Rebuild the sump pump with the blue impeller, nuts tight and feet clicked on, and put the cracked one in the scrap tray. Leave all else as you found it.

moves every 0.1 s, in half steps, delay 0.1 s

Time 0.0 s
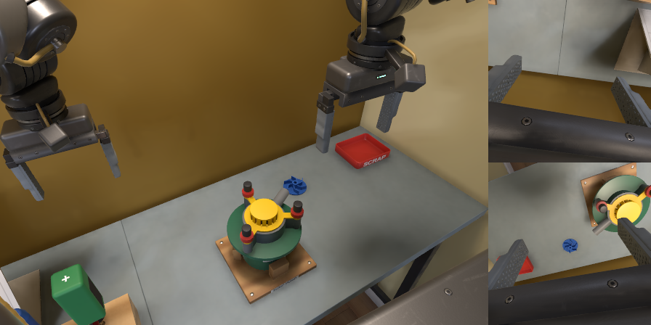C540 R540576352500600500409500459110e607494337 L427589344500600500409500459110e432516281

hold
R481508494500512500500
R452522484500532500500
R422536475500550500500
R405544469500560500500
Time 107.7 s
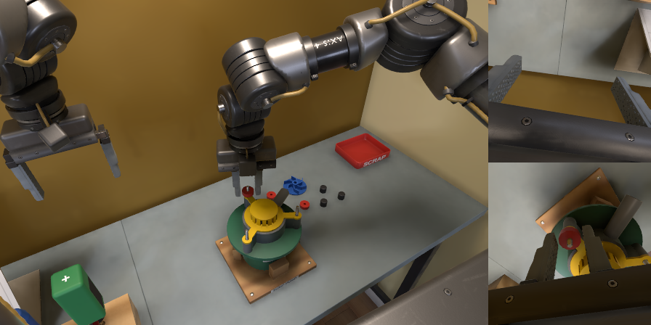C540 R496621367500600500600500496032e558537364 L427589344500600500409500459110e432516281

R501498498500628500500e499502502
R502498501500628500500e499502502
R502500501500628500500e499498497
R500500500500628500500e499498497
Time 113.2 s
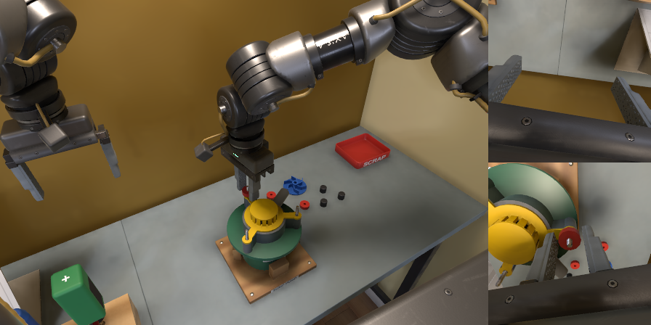C540 R497621367500600500447500585031e558532361 L427589344500600500409500459110e432516281

R500500500500628500500
R502500501498630499500e499520513
R501500498500628500500e497510505
R501500498501628498500e498500499
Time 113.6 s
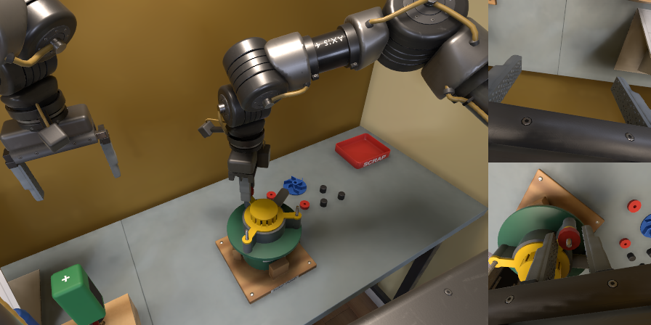C540 R497621367500600500531501595031e558537365 L427589344500600500409500459110e432516281

R501500498501628498500e498500499
R500500500500626500500e500502500
R500500500500626500500e501500498
R500500500500626500500e501498498
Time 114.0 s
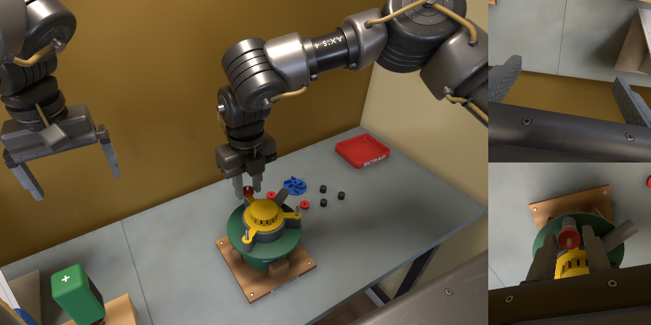C540 R497621367500600500593500538031e558537365 L427589343500600500409500459110e432516281

R500498500500628500500e500500500
R500498500500630500500e500500500
R500500500500628500500e500500500
R500500500500626500500e500500500
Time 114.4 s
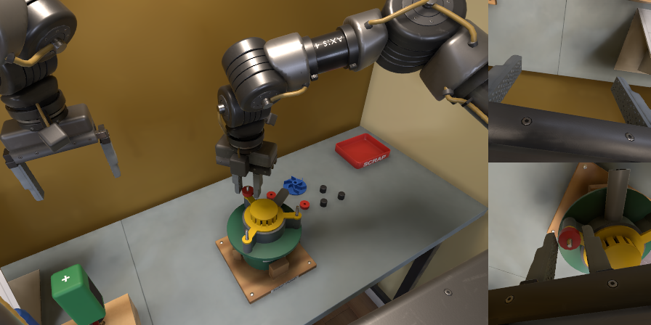C540 R497621367500600500588500453031e558537365 L427589344500600500409500459110e432517281

R500500500500626500500e500498500
R500500500500628500500e502500501
R501500498500630500500e502500501
R503500499500628500500e501498498
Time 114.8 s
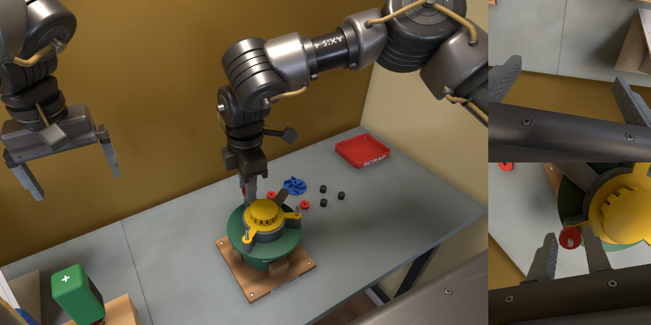C540 R496621367500600500522500402031e558537365 L427589344500600500409500459110e432516281

R502500501500630500500
R500500500500618500500e500514509
R500500500497580501500
hold
